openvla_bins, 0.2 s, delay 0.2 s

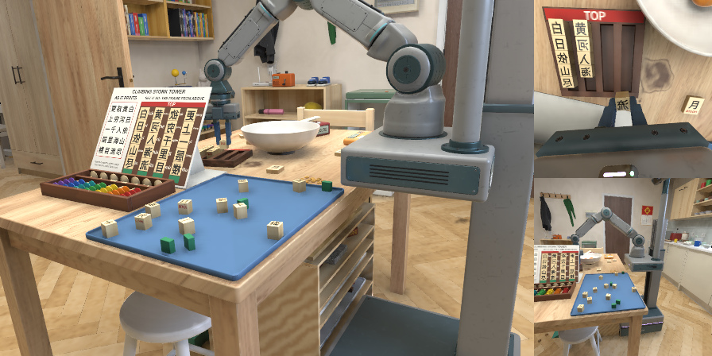R -141 -120 1317, 5 96 28, 98 2 -22, 23. Base. Camera 334, -5 -96 -28

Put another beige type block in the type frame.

114 131 137 128 134 131 30 128 128 128
